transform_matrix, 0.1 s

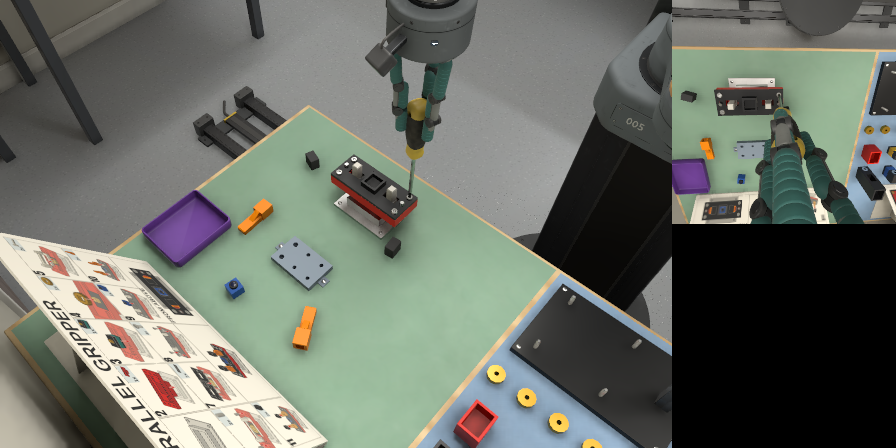R 359 -246 235, 0 0 -100, -68 73 0, 31. Base. Camera 840 80 809, -40 -41 -82, -69 73 -3
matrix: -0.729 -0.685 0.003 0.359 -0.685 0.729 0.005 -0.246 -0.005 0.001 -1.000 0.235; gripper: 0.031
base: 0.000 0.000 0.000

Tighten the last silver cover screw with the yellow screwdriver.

matrix: -0.846 -0.533 0.004 0.358 -0.533 0.846 0.004 -0.245 -0.005 0.001 -1.000 0.233; gripper: 0.022
